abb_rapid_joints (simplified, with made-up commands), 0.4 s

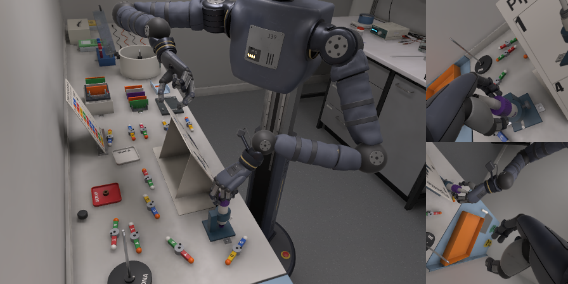R joints 79 61 -76 132 83 -42 -69, 461 -83 447, 77 28 -58, -46 87 -20, 37, tips 15 20 124, 24 72 126, 6 73 125, -10 40 66, -22 39 60. L joints 16 37 -54 120 15 -65 35, 405 88 147, -1 0 -100, -89 47 1, 39, tips 15 -20 125, 24 -74 126, 6 -74 126, -10 -41 66, -22 -39 60. Torso joints 903. Base. Camera 1081 496 902, -68 -47 -57, -60 80 6
T_ROB_R: MoveAbsJ [79.5,61.3,-76.4,132.3,83.4,-42.1,-69.4], v10, fine, tool0;
T_ROB_R: g_MoveTo 37.2;
T_ROB_R: Set_thumb [15.2,20.3,123.9];
T_ROB_R: Set_index [23.8,72.3,125.5];
T_ROB_R: Set_middle [6.4,72.6,125.3];
T_ROB_R: Set_ring [-9.7,40.3,65.9];
T_ROB_R: Set_little [-21.7,39.3,60.0];
T_ROB_L: MoveAbsJ [15.7,37.3,-53.6,119.7,14.8,-65.4,35.3], v10, fine, tool0;
T_ROB_L: g_MoveTo 39.5;
T_ROB_L: Set_thumb [14.8,-19.7,124.5];
T_ROB_L: Set_index [23.8,-74.4,126.0];
T_ROB_L: Set_middle [5.8,-73.9,125.7];
T_ROB_L: Set_ring [-10.1,-40.7,66.0];
T_ROB_L: Set_little [-21.8,-38.8,59.8];
Set_torso [903.0];
Set_base [0.0,0.0,0.0];

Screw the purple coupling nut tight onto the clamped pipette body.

T_ROB_R: MoveAbsJ [79.5,61.4,-76.4,132.2,83.6,-42.1,-69.5], v10, fine, tool0;
T_ROB_R: g_MoveTo 37.0;
T_ROB_R: Set_thumb [15.2,20.4,123.9];
T_ROB_R: Set_index [23.8,72.7,125.5];
T_ROB_R: Set_middle [6.4,72.5,125.3];
T_ROB_R: Set_ring [-10.0,40.2,66.7];
T_ROB_R: Set_little [-21.6,39.3,60.1];
T_ROB_L: MoveAbsJ [6.9,15.2,-48.2,115.7,-20.0,-97.0,68.9], v300, fine, tool0;
T_ROB_L: g_MoveTo 39.3;
T_ROB_L: Set_thumb [15.5,-19.2,124.5];
T_ROB_L: Set_ring [-10.1,-40.6,66.1];
T_ROB_L: Set_little [-21.5,-38.8,59.9];
Set_base [-0.2,0.0,0.0];
